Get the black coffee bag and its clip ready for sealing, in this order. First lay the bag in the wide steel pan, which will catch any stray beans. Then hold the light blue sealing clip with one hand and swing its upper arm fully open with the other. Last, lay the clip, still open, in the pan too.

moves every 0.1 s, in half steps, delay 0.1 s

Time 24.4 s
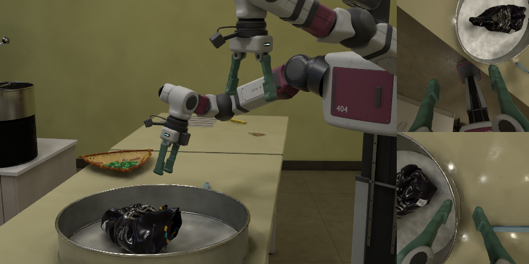C512 R474613629473596499552515584045e519570681 L525544533500600500433500574100e582507543

R556510601511572488500
R560506598514572489500
R565500594517572493500
R566494590519570494500
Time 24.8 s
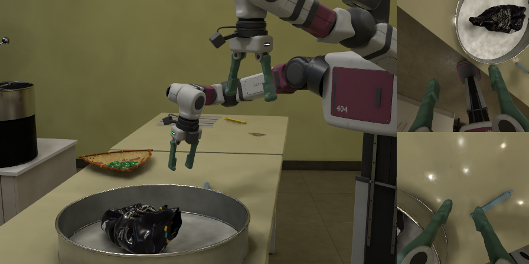C512 R486615651486597518589504545045e524560693 L525544533500600500433500574100e582507543

R566490583521566497500
R562490572523560498500
R549508554519548498500
R532530534512532499500
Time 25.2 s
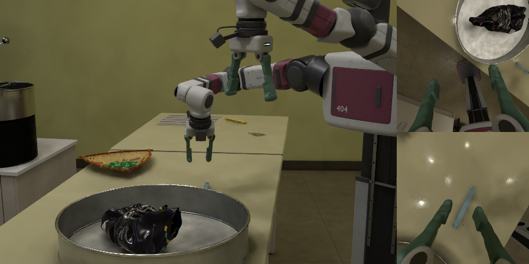C512 R499613666499594535600500503045e527552699 L526544533500600500433500574100e582507543

R516538517507516499500
R504534505503504499500
R500520500
hold
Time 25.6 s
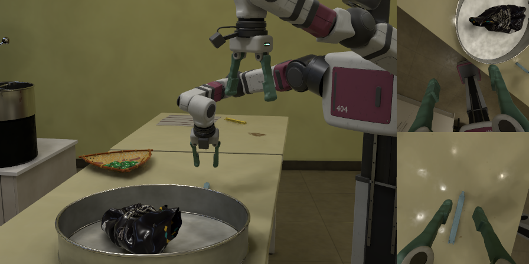C512 R503621671505592540599500488045e530559699 L525544533500600500433500574100e582507543

hold
hold
hold
hold
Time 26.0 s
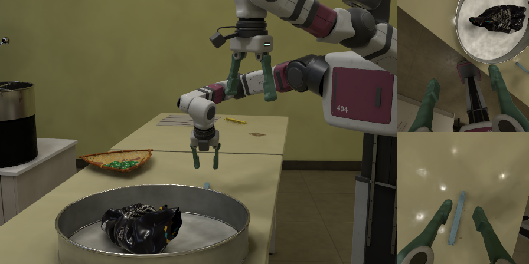C512 R503621671505591540599500489045e530559699 L525544533500600500433500574100e582507543

hold
hold
R500500500
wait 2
R502520505
R503540511
R504552513
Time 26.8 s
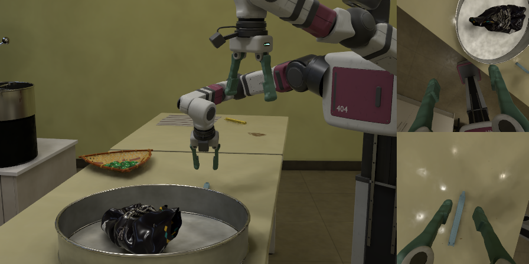C512 R503623671505591540599500489045e530560699 L525544533500600500433500574100e582507543

R503556513
R503552513
R503542508
R501530503
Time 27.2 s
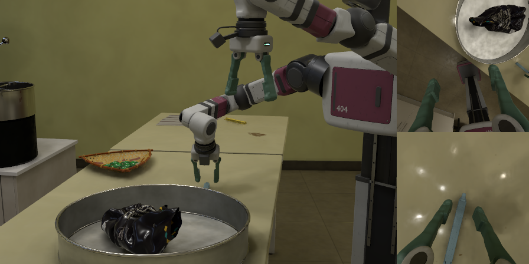C512 R504635674505591540599500489045e535569699 L525544533500600500433500574100e582507543

R500522500
R500518500
R500516500
hold
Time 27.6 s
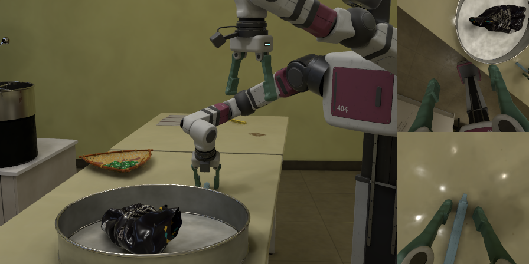C512 R504639675504591541599500489044e536574698 L526544533500600500433500574100e582507543

hold
hold
R500508500
R500500500498500499490
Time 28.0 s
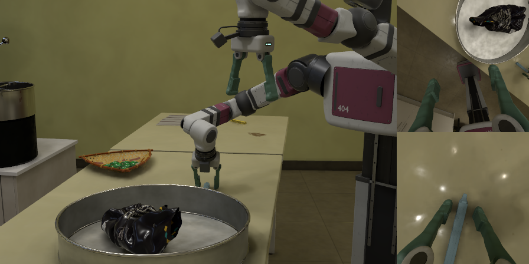C512 R504639675504591541599500489044e536574698 L526544533500600500433500574100e582507543

R502498501498500499490
R500498500500500500490
hold
R500498500500500500460
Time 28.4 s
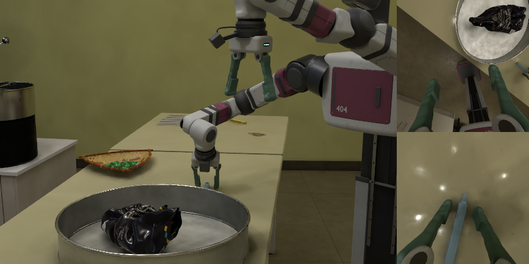C512 R504639675505591540599500489040e536573699 L525544533500600500433500574100e582507543

R502498501500500500464
hold
R500500500
hold
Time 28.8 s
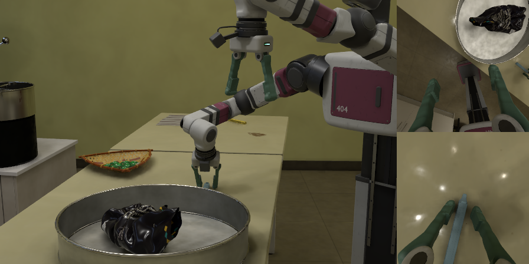C512 R504639675505591540599500489034e536573699 L525544533500600500433500574100e582507543

hold
hold
hold
hold
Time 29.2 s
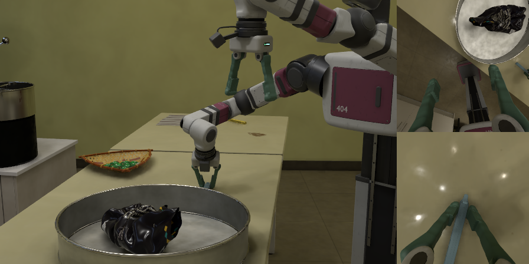C512 R504639675505591540599500489017e536573699 L525544533500600500433500574100e582507543

hold
R501496498 L500500500500498500460
R499480497 L496502498501490503460e498508495
R499460497 L492504498500480504460e496518491
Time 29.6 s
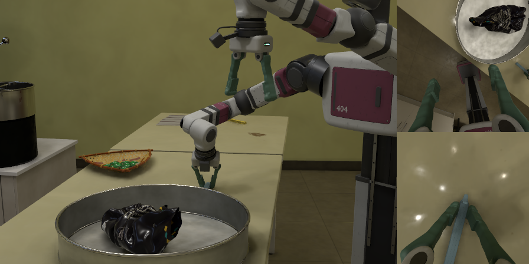C512 R504638675505592540599500489016e536571699 L525544533500600500431500573100e582508542

R501440494 L487506498502468505500e496518494
R500426491 L483508498503458508460
R498420486498500499500 L477512497503446511460
R496420478494498499500 L471514499504436513463
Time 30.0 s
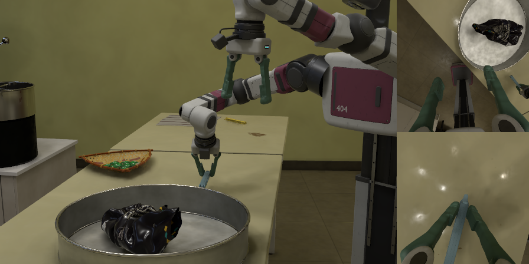C512 R504626674504592540599500489016e532562700 L523545533495600501417496556078e581511541

R487430460487494500500 L471514499508428515500
R480444438478488500500 L470514501511422517500
R476464416469482500500 L470514501514420516500
R471482402462480501500 L472512502519420516500
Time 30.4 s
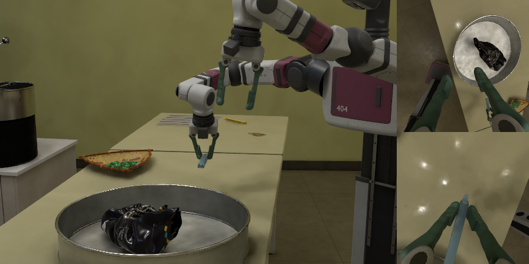C512 R501611665503595531600499494016e527547699 L516548533484599501401484505042e580519538

R470488397456478502500 L473510504521420515500
R470488392456476502500 L477510506524422515500
R472482392458476503500 L479510505526424515500
R476476393459476506500 L481510506530424515500
